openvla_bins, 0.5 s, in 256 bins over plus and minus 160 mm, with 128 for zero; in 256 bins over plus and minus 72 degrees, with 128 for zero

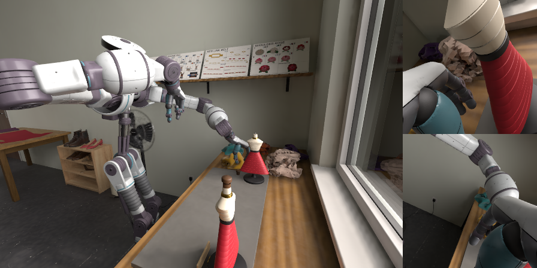R -135 -83 910, -13 94 31, 42 -23 88, 31, tips 22 22 154, 21 94 155, 9 54 92. L 258 167 1182, 5 97 22, -92 13 -36, 48, tips 21 -24 153, 34 -92 155, 9 -92 155. Base. Camera 1378, -4 -97 -25

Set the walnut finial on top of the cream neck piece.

128 128 128 128 128 128 67 128 128 128 128 128 128 128 128 128 116 155 132 129 120 127 103 128 128 128 128 128 128 128 128 128 128 128 128
